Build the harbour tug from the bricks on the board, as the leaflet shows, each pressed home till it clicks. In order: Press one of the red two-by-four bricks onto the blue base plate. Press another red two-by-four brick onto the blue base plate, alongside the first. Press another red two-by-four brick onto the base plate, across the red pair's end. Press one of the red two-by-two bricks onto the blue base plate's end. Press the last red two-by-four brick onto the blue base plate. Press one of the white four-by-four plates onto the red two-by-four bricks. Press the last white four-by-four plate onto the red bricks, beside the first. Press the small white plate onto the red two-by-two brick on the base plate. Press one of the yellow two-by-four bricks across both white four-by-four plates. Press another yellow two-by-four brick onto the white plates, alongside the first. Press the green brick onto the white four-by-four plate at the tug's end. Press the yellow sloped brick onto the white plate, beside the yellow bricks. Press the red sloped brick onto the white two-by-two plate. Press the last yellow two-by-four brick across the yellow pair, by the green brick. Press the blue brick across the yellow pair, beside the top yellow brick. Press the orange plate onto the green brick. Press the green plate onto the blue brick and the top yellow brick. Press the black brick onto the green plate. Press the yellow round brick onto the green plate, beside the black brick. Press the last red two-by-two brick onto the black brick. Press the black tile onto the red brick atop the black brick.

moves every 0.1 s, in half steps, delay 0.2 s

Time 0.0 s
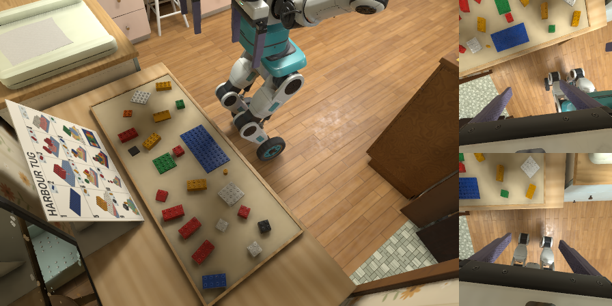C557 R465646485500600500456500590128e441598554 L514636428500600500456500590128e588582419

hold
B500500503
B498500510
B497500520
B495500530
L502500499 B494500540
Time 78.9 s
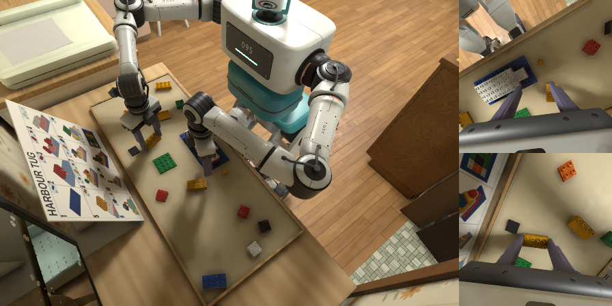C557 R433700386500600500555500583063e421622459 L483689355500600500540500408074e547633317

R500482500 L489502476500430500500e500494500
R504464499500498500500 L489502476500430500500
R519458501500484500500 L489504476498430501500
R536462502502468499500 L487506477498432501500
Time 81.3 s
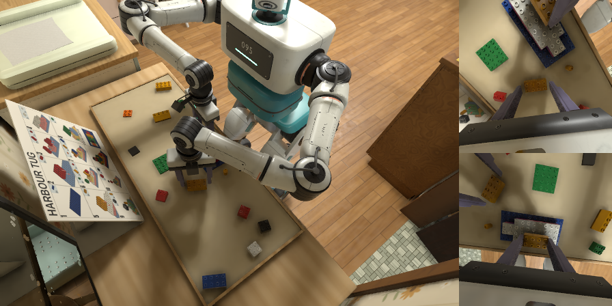C557 R481690387500600500442500581063e429617441 L477695343500600501599500514074e547635317

hold
R500502500 L500508500
R501504498 L502518499
R501504498 L502520499
R499504498 L502518499
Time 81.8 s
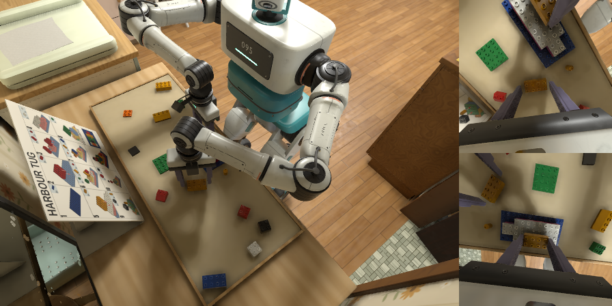C557 R482691387500600500442500581063e430617441 L477696343500600501599500514074e548636317

R498504499 L500514500
R498502499 L500512500500500500460
R500500500 L500506500500500500460
R504500499 L500502500500500500460
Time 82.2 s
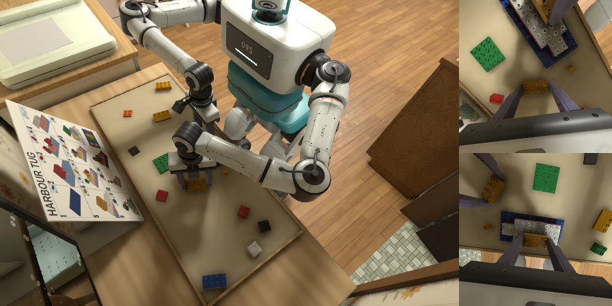C557 R482691387500600500442500581063e430617441 L478699343500600501599500514074e548637317

R502500501
R499500504
R499502502 L500500500500500500460
R499504498 L498500501500500500490
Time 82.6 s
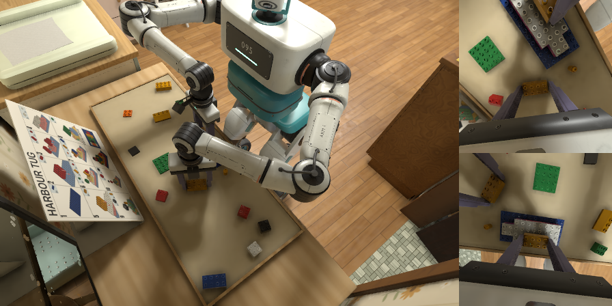C557 R482691387500600500442500582063e430617440 L477700343500600501599500514063e548638317

R499516498 L500500500500500500490
R499528498 L500500500500500500490
R499530498
R499522498
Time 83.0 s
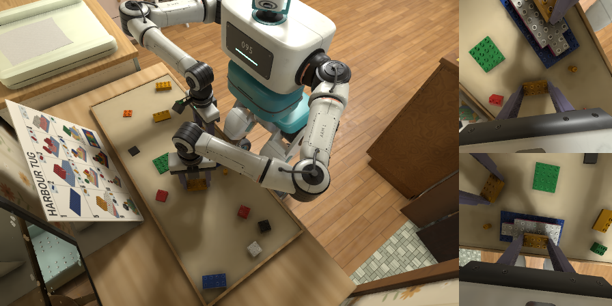C557 R482692387500600500442500581063e430618441 L478700343500600500599500514063e548638317

R499512498
R499502498
R499500498
hold
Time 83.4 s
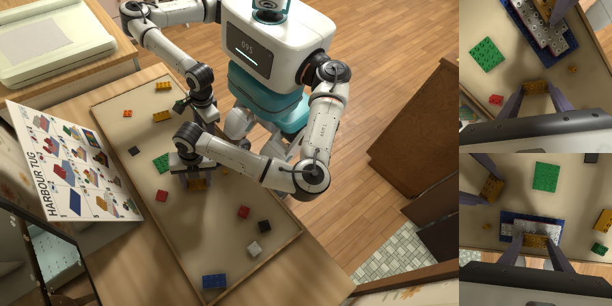C557 R482692387500600500442500581063e430618441 L478700343500600500599500514063e548638317

hold
R500500500
R500500500500500500510
hold
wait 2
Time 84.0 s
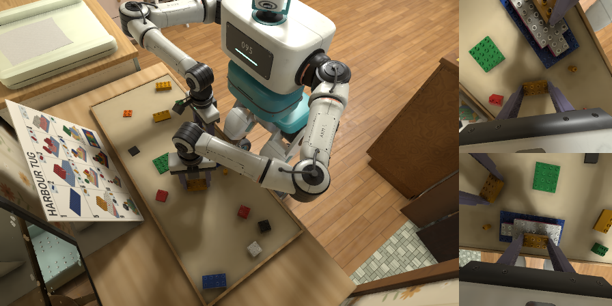C557 R482692387500600500442500582063e430618441 L477700343500600501599500514063e548638317

R500498500
R500480500
R497464503
R489464518500504500500
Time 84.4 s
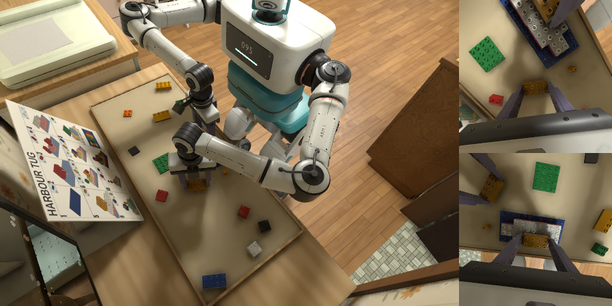C557 R482692387500600500442500582073e430618441 L477700343500600501599500514063e548638317

R476472539500508500469 L500496500
R461484564500512500500 L500480500
R450496582500514500500 L499460504500504500500
R445506588502514499500e461504604 L499452523500522500500
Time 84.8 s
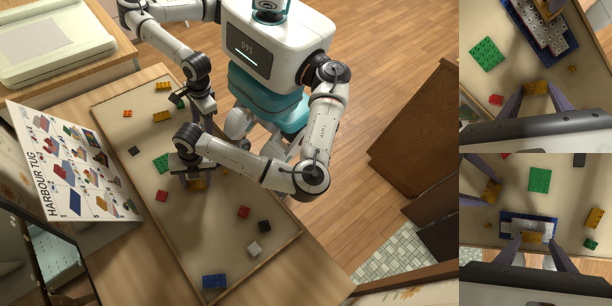C557 R479685391500600500444500583073e427614446 L477700343500600501599500514063e548638317

R444512590502514499500e471504609 L496454547499544498500
R444518590502516499500 L494462569499560498500
R445522588502516499500 L492466584500568500500
R450526582502514499500 L494470590500570500500
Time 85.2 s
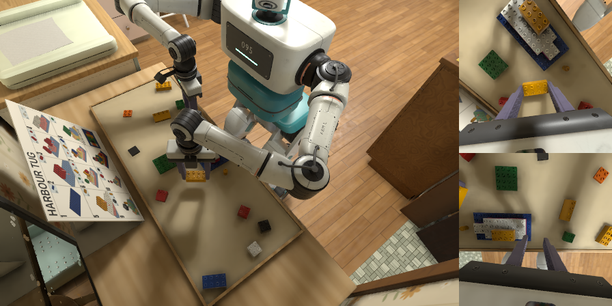C557 R466686412500600499455501589042e418616475 L477690350500600500600500491063e542633319

R455528572502512501500 L492472590500570500500
R468528552502508501500 L492480590502568499500
R482526529501506502500 L495488585502562499500
R491518513 L494508564502548501500
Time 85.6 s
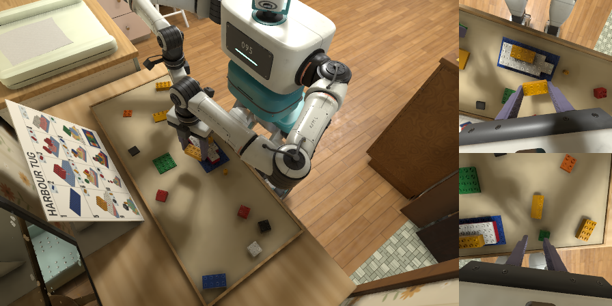C557 R455692429500600500464500593042e418621496 L475683370500600499581499442063e531630325

R497508505 L495528539502532501500
R500504500502500499500 L499534517
L500528506500504500500
L500520500
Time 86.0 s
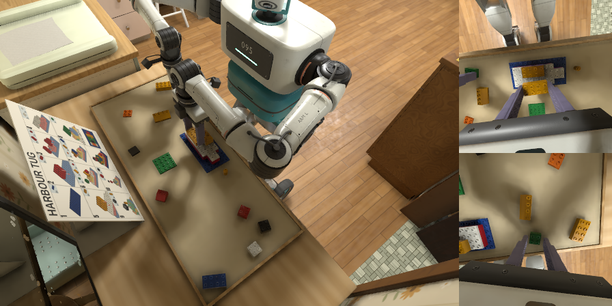C557 R454695432500600499466500594042e419623498 L474685381500600500559500420063e526631328

L499512498
hold
L500502500
hold
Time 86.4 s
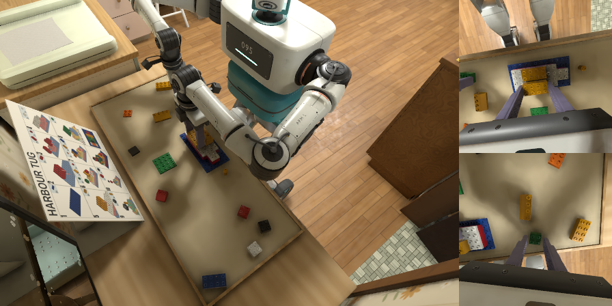C557 R454695432500600500466500594042e419623498 L474690382500600500558500418063e526633328

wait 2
R502508499 L505504503
R502516499 L507506504
R502518499 L504506501
R500516500 L502506499
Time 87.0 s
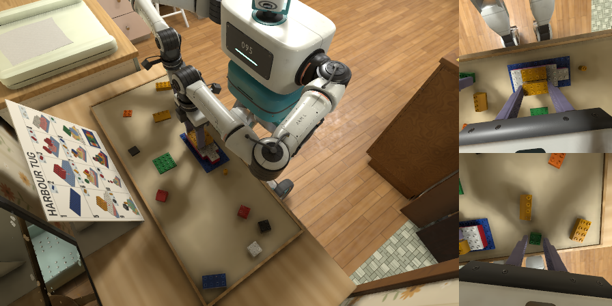C557 R454696431500600500466500594042e418623497 L475691382500600500558500418063e526634328

R500514500 L499504498
R500512500500500500460 L498502499
R500506500500500500460 L499500498
R500502500500500500460 L502500499
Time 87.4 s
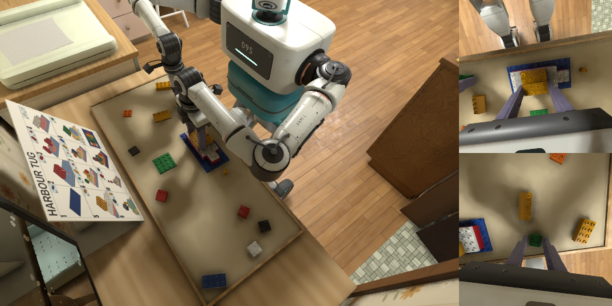C557 R454699431500600500466500594042e418625497 L475691382500600500558500418063e526634328

L502502501
L499502504
R499500498498500501469
R498500501 L501506502
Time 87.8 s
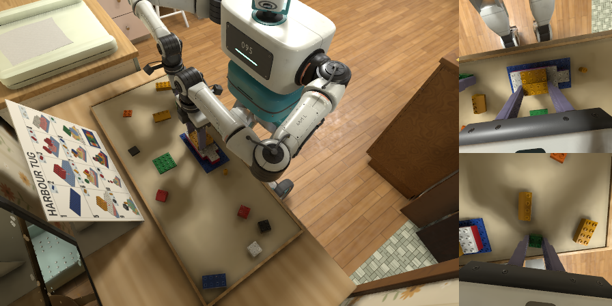C557 R454700432500600500466500594031e418625497 L475692382500600500558500419063e526634328

L500516500
L500528500
R499500498 L500530500
hold
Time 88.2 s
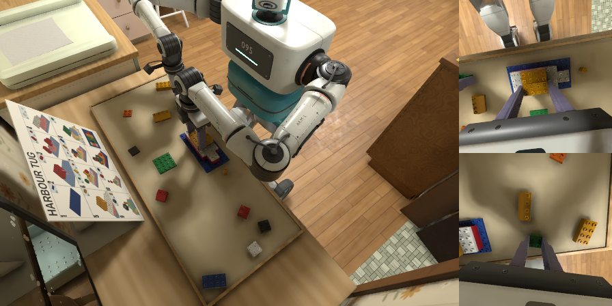C557 R454700432500600499466500594031e418625498 L475692382500600500558500418063e526634328

L500514500
L500504500
L501502502
hold
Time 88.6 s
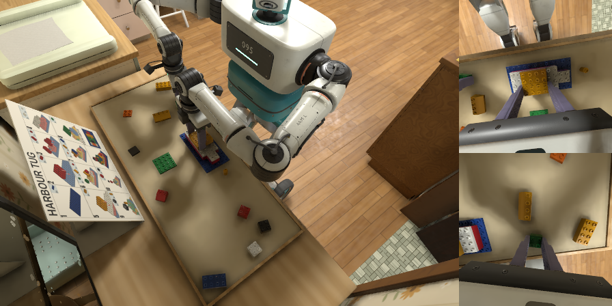C557 R454700431500600500466500594031e418625497 L475692382500600500558500418063e526635328

hold
L500500500
L500500500502500499510
hold
hold
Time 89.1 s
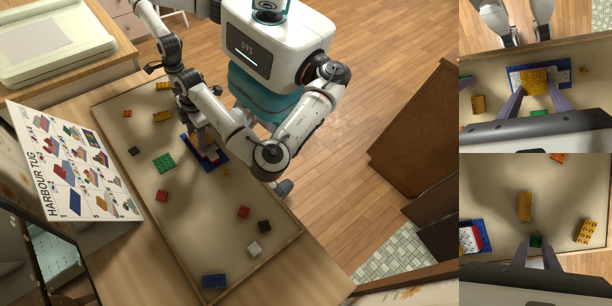C557 R454700431500600500466500594031e418625497 L475692382500600500558500418063e526635328

L501502502500500500500
L500498500
L500480500
L497464497500504500500
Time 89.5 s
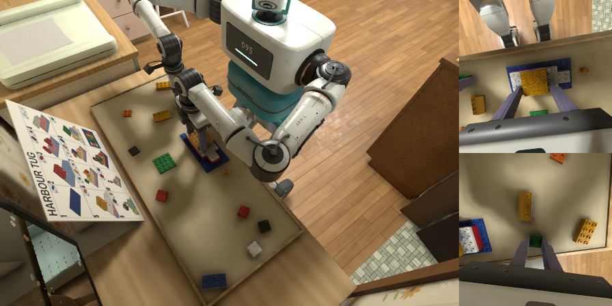C557 R454700431500600500466500594031e418625497 L475693382500600500558500419073e526635328

L492464486500524500500
L485470471500548500500
L480482460500562500500
R500496500 L477492453500566500469
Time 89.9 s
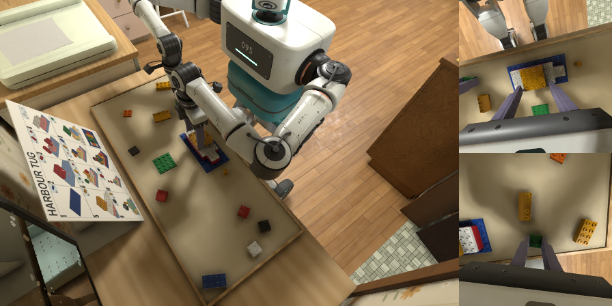C557 R454700431500600500466500594031e418625497 L473685379500600500542500409073e526631328

R500480500e501486502 L476498449500566500500
R503462497500504500500e502474493 L474502449500568500500
R511456480502526499500 L474504449500568500500
R519460459502548499500 L474506449500568500500
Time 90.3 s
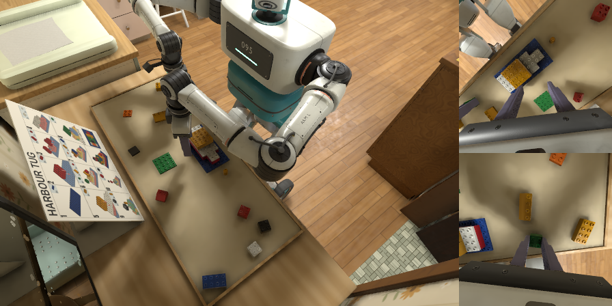C557 R454696431500600499467500595031e418622497 L468684369501600500492501400043e528630326

R526470440500562500500 L474506449501568502500
R531476430498568499500 L474508449499568502500
R534478427498570499500e505472415 L474510449499568502500
R536478426498570501500 L475510451500568500500
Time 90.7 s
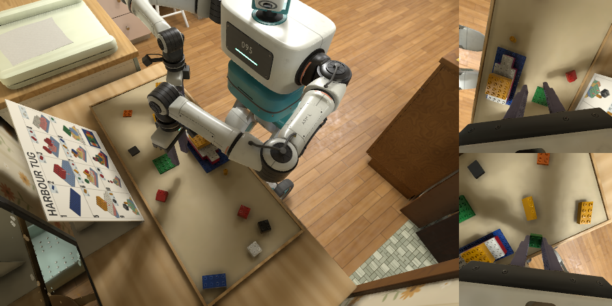C557 R458689421499600501504499600031e417618486 L463685359501600501450501414042e529630326

R534480427500570500500 L477510451500568500500
R532482427498570499500 L475512451501570502500
R530482434498564499500 L475512451499570502500
R525488444498552501500 L475512451498568501500
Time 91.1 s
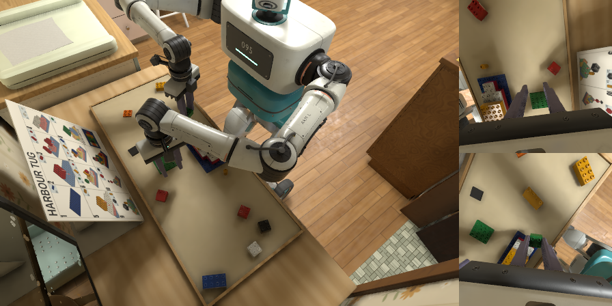C557 R466685405500600501554499584031e420613466 L458688348501600501414501450042e529630326

R517508466498536501500 L475514451500568500500
R508526485498522501500 L476518455501566502500
R503532495499512498500 L481524464499554502500
R499530498 L487524477498540501500
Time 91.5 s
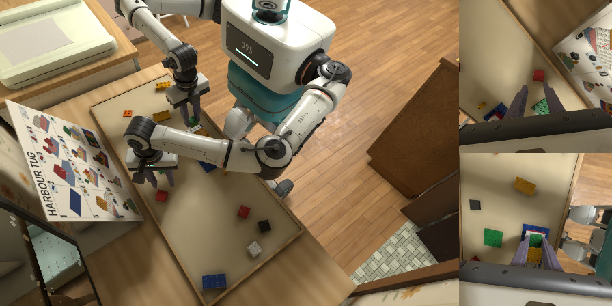C557 R471684395500600500580500560031e424610454 L452691337501600501400501499042e526630328

R498520501 L494516487498522501500
R500510500498498501500 L499508496
R500504500 L500504500
R500504500
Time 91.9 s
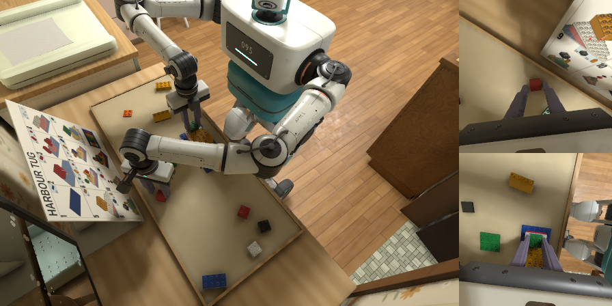C557 R471690395500600500582500558031e424614453 L450695332500600500403500524042e524632329

L500500500
hold
hold
R502502499
R503504497
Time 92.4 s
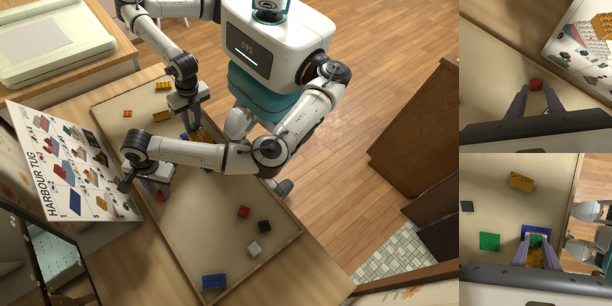C557 R471690395500600500581500558031e424614453 L450695333500600500403500524042e525632329

R503506497
R501506498
R498504501
hold
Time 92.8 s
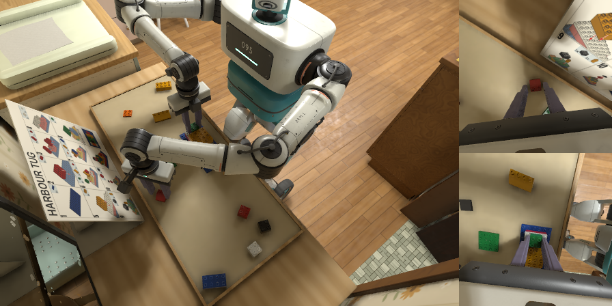C557 R472691394500600500581500558031e424615452 L450695333500600500403500524042e525632329

R498500501
R499500498
R502500499
R504502501
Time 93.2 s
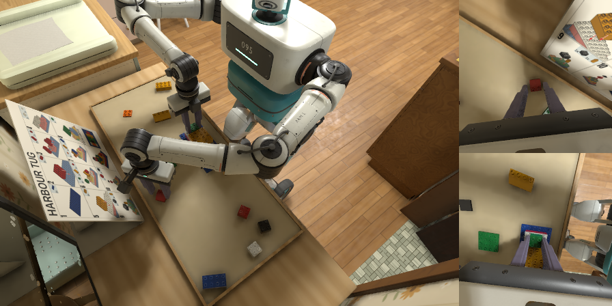C557 R471691394500600500581500558031e424615452 L450695333500600500403500524042e525632329

hold
R500504500
R500512500
R500520500e503504495
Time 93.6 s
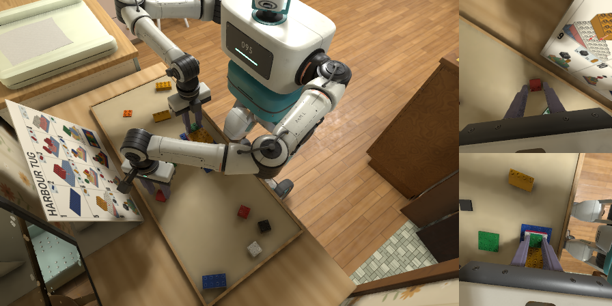C557 R472692394500600500581500558031e424615452 L450695333500600500403500524042e525632329

R500520500
hold
R500510500
R500502500
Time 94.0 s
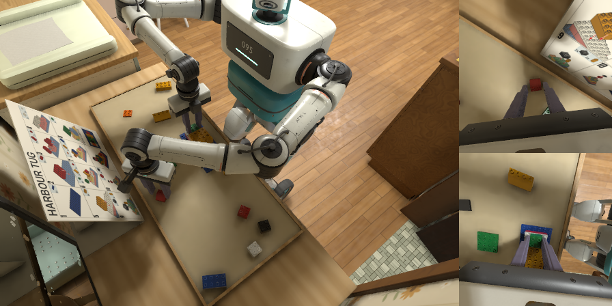C557 R471692394500600500581500558031e424614452 L450695333500600500403500524042e525632329

hold
hold
R500500500500500500510 L506490494
L512482484
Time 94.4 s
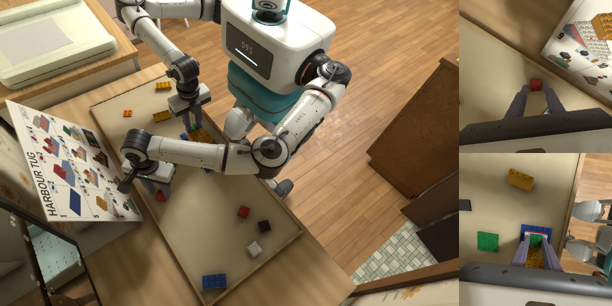C557 R471692394500600500581500558031e424614452 L450695333500600500403500524042e525632329

L522480475
L527484471
L523490472
L517494480
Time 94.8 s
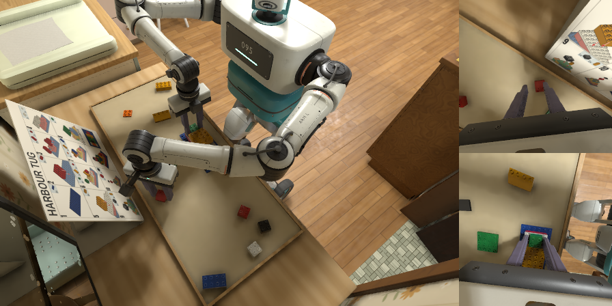C557 R471692394500600500581500558041e424614452 L453692329500600500403500524042e527631327

L509498489
R500498500
R500480500 L500500500
R496464501
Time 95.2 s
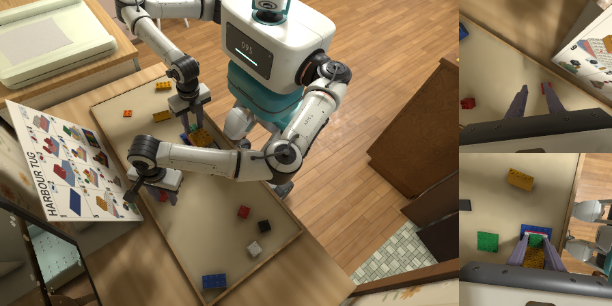C557 R472692394500600500581500558041e424614452 L456690325500600500403500524042e531630324

R481462512500504500500
R461472524500508500500
R439486539500512500500
R421498551502514499533
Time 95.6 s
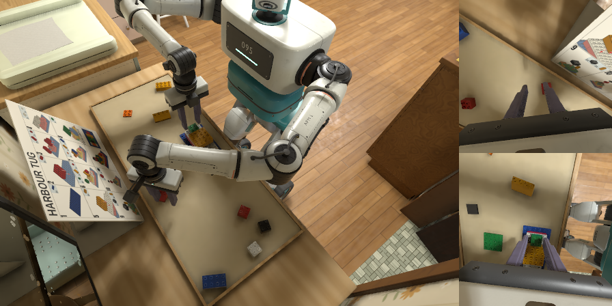C557 R467685397500600499583500556041e423611458 L456690325500600500403500524042e531630324

R412510556502514499500
R414520555500514500500
R421530549500514500500e492516578
R431534542501512502500
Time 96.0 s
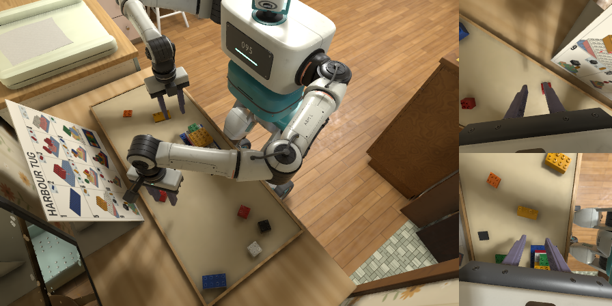C557 R449687408501600499589500546072e418615477 L456690325500600500403500524042e531630324

R452534529501510502500
R472532519
R488520508
R496508501
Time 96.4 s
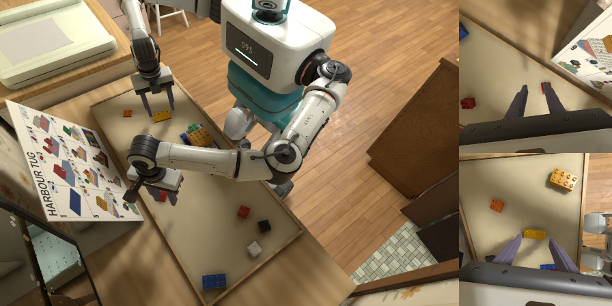C557 R439693415500600500592500540074e418617487 L456690325500600500403500524042e531630324

hold
hold
hold
R502508499
R504516499
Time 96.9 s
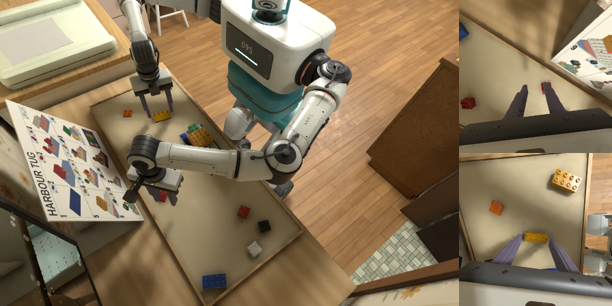C557 R438695416500600500592500540074e418619488 L456691325500600500403500524042e531630324

R502520499
R500518500
R500514500
R500510500
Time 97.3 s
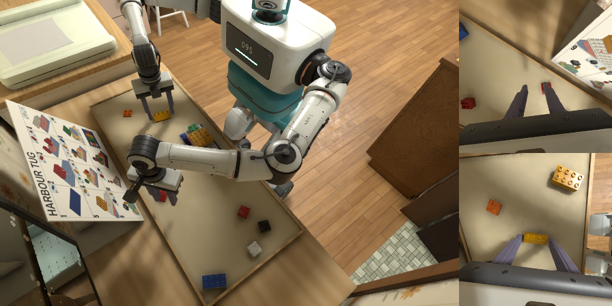C557 R438699415500600500592500540074e417620487 L456690325500600500403500524042e531630324

hold
R500502500
R500500500500502500460
R500500500500502500460
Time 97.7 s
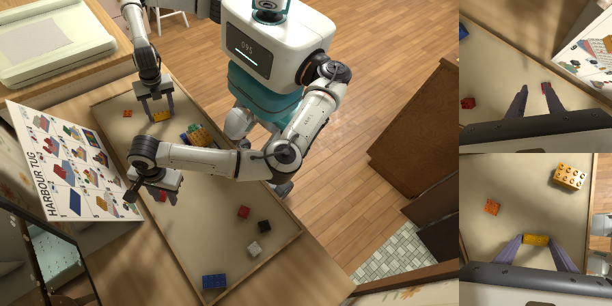C557 R438700415500600500592500540074e417621487 L456690325500600500403500524042e531630324

R500500500500500500460
hold
R500500500500500500460
R500500500500500500490
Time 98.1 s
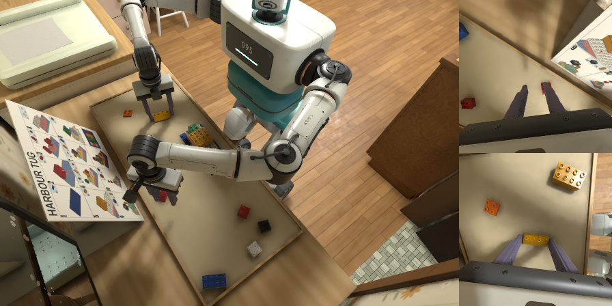C557 R438700415500600500592500540063e417621487 L456690325500600500403500524042e531630324

R500496500500500500490
R500480500500500500490
R504462499
R517454487500496500500
R531454472502494499500
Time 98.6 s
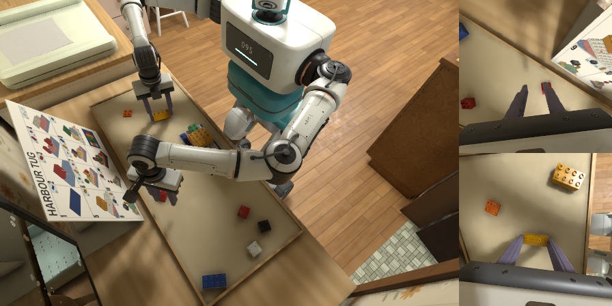C557 R438697415500600500592500539063e417619487 L456691325500600500403500524042e531630324

R551456455502492499500
R566460442500492500500e509470420
R573466438500492500500e515470412
R574472436500490500500e519476413
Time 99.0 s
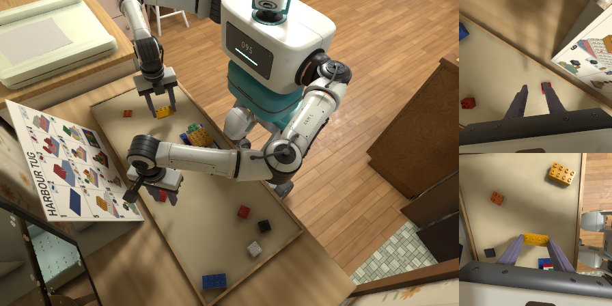C557 R447687408500600500590500544063e418614475 L456691325500600500403500524042e531630324

R576482435498490499500e526482413
R576492433498490499500
R578496432499490498500
R578500432500492500500
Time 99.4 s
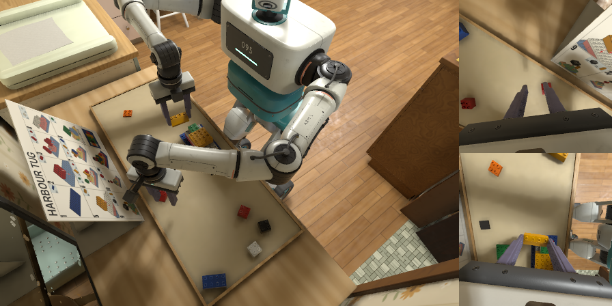C557 R463682394500600500587500550063e424609455 L456690325500600500403500524042e531630324

R573502436498492501500
R566506442498492499500
R550518458498494499500
R531528472498496501500
